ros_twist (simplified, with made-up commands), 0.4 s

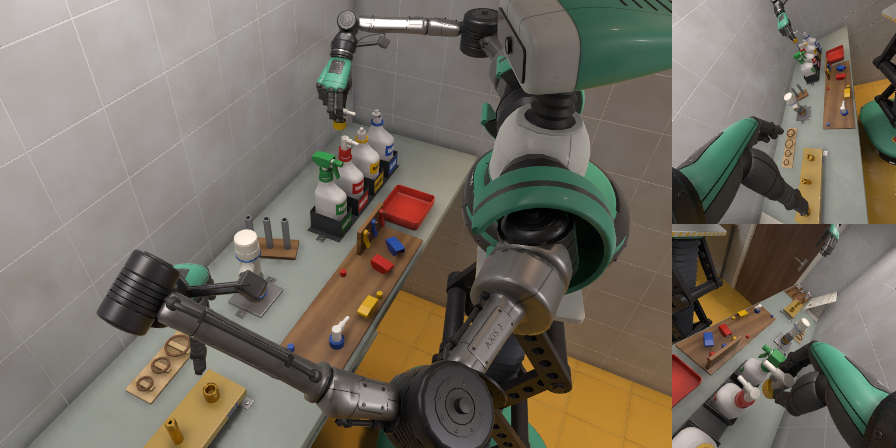R 445 -374 1131, 0 5 -100, 10 99 5, 12, tips 15 33 124, 24 61 126, 6 60 125, -10 43 56, -22 42 51. L 438 422 1259, 0 0 -100, -35 94 0, 96, tips 15 12 123, 21 -106 124, 4 -106 125, -13 -107 122, -28 -104 102. Base. Camera 156 784 1823, 19 -72 -67, -97 -24 -2

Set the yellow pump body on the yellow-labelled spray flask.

right_twist: {linear: {x: -0.071, y: -0.192, z: -0.080}, angular: {x: -0.01, y: 0.00, z: 0.02}}
right_gripper: {position: 0.000}
right_thumb: {thumb_x: 0.000, thumb_y: 0.000, thumb_z: 0.000}
right_index: {index_x: 0.000, index_y: 0.000, index_z: 0.000}
right_middle: {middle_x: 0.000, middle_y: 0.000, middle_z: 0.000}
right_ring: {ring_x: 0.000, ring_y: 0.000, ring_z: 0.000}
right_little: {little_x: 0.000, little_y: 0.000, little_z: 0.000}
left_twist: {linear: {x: 0.000, y: 0.000, z: 0.000}, angular: {x: 0.00, y: 0.00, z: 0.00}}
left_gripper: {position: 0.096}
left_thumb: {thumb_x: 0.000, thumb_y: 0.000, thumb_z: 0.000}
left_index: {index_x: 0.000, index_y: 0.000, index_z: 0.000}
left_middle: {middle_x: 0.000, middle_y: 0.000, middle_z: 0.000}
left_ring: {ring_x: 0.000, ring_y: 0.000, ring_z: 0.000}
left_little: {little_x: 0.000, little_y: 0.000, little_z: 0.000}
cmd_vel: {linear: {x: 0.000, y: 0.000}, angular: {z: 0.000}}
